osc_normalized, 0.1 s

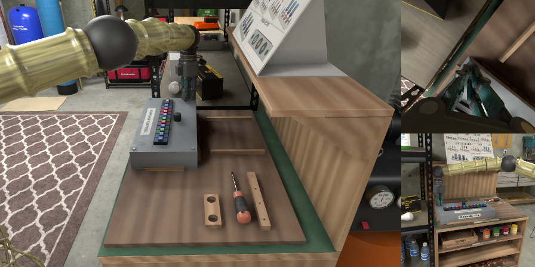R 913 162 97, 0 0 -100, -5 -100 0, 7. Camera 472 -842 558, 38 77 -50, 90 -44 1

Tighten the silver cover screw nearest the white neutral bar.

[0.000, 0.019, -0.006, 0.000, -0.001, -0.212, 1.00]
